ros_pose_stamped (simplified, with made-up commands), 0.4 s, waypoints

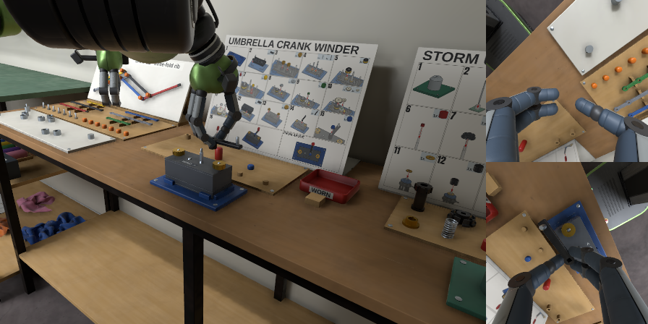R 426 -25 109, 1 0 -100, -90 44 -1, 5, tips 0 -12 145, 12 11 147, -12 11 146. L 460 327 109, -1 0 -100, 70 72 -1, 22, tips 0 20 130, 12 -19 131, -12 -19 130. Base. Camera -50 -405 302, 78 51 -37, 56 -83 5
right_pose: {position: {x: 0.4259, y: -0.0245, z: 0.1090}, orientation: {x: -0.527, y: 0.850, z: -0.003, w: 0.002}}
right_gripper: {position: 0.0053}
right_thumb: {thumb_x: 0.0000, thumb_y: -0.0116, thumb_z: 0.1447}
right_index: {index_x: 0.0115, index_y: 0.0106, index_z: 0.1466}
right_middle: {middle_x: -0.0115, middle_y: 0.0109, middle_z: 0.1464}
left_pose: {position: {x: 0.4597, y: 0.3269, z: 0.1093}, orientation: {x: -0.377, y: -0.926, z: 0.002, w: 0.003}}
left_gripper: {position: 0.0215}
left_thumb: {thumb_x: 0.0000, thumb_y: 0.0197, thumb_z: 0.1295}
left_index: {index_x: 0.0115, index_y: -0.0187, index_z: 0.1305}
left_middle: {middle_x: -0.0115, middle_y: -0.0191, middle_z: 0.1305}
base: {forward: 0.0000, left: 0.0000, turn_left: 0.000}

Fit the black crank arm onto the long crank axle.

right_pose: {position: {x: 0.4137, y: 0.0006, z: 0.1213}, orientation: {x: -0.535, y: 0.845, z: -0.003, w: 0.001}}
right_gripper: {position: 0.0000}
right_thumb: {thumb_x: 0.0000, thumb_y: -0.0041, thumb_z: 0.1419}
right_index: {index_x: 0.0115, index_y: 0.0038, index_z: 0.1445}
right_middle: {middle_x: -0.0115, middle_y: 0.0049, middle_z: 0.1444}
left_pose: {position: {x: 0.4597, y: 0.3270, z: 0.1094}, orientation: {x: -0.377, y: -0.926, z: 0.002, w: 0.003}}
left_gripper: {position: 0.0217}
left_thumb: {thumb_x: 0.0000, thumb_y: 0.0200, thumb_z: 0.1296}
left_index: {index_x: 0.0115, index_y: -0.0192, index_z: 0.1312}
left_middle: {middle_x: -0.0115, middle_y: -0.0190, middle_z: 0.1311}
base: {forward: 0.0002, left: 0.0002, turn_left: 0.001}
